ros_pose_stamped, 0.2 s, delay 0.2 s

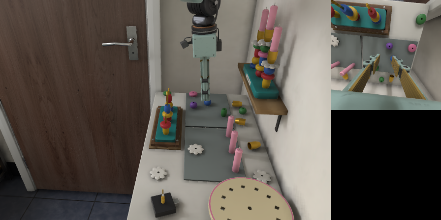R 793 677 89, 9 -3 -100, 4 100 -3, 49. Base. Camera 711 -254 599, -7 84 -54, 100 8 -1
pose: {position: {x: 0.7934, y: 0.6769, z: 0.0893}, orientation: {x: 0.020, y: 0.999, z: -0.017, w: 0.045}}
gripper: {position: 0.0488}
base: {forward: 0.0000, left: 0.0000, turn_left: 0.000}

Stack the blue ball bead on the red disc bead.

pose: {position: {x: 0.8099, y: 0.7119, z: 0.0665}, orientation: {x: -0.001, y: 1.000, z: -0.001, w: 0.002}}
